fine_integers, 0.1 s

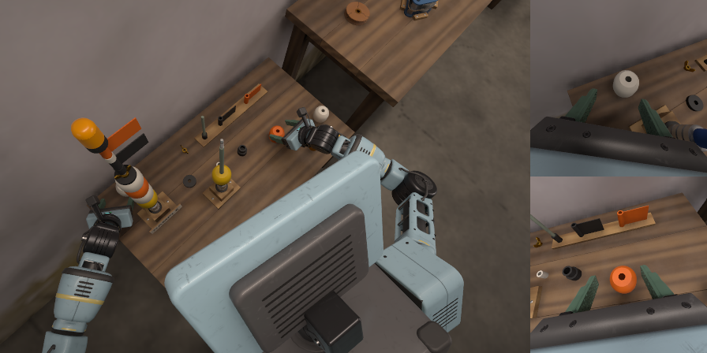R 658 -295 688, 67 23 -71, 33 -94 0, 75. L 661 297 680, 66 -21 -72, -31 -95 -1, 74. Base. Camera 297 114 1698, 22 -26 -94, -47 -87 13
65798,-29523,68815,-27491,-4656,-11381,7475,66107,29713,67974,27741,-4509,11310,7375,0,0,0

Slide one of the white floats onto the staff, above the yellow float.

65789,-29527,68821,-27480,-4657,-11386,7475,68895,27880,68674,27251,-5659,11116,7375,-3,2,0
